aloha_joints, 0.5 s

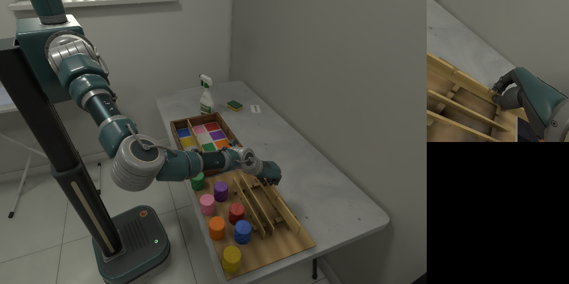R joints 9 69 -32 83 42 -26 38, 521 -494 150, 13 -3 -99, 97 -22 14, 1, tips 15 39 124, 24 55 126, 7 56 125, -10 43 56, -22 42 51. Torso joints 832. Base. Camera 47 -879 815, 41 66 -63, 85 -53 0
[0.163, 1.205, -0.564, 1.441, 0.730, -0.449, 0.669, 0.01, 0.015, 0.039, 0.124, 0.024, 0.055, 0.126, 0.007, 0.056, 0.125, -0.010, 0.043, 0.056, -0.022, 0.042, 0.051, 0.832, 0.000, 0.000, 0.000]

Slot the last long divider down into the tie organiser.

[0.164, 1.110, -0.517, 1.675, 0.472, -0.723, 0.887, 0.00, 0.017, 0.053, 0.120, 0.022, 0.047, 0.123, 0.006, 0.051, 0.123, -0.010, 0.042, 0.056, -0.021, 0.042, 0.051, 0.832, 0.000, 0.000, 0.000]
